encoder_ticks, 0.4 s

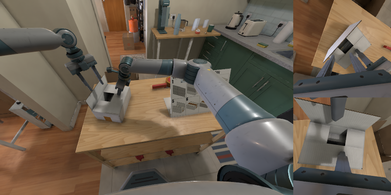R joints 82 11 -89 86 77 -66 2, 663 112 120, 17 34 -92, 95 -29 7, 0. L joints 110 40 -113 94 113 -75 -98, 634 224 234, -5 -15 -99, 57 -82 10, 62. Torso joints 740. Base. Head -8 48. Camera 134 -10 643, 66 -9 -75, -14 -99 0
2977,2179,1035,3024,2925,1293,2066,0,3303,2505,763,3116,3330,1193,931,62,740,0,0,2048,1956,2595

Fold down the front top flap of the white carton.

2974,2178,1032,3019,2921,1296,2065,0,3314,2566,770,3256,3165,1208,516,62,739,0,0,2048,1958,2594
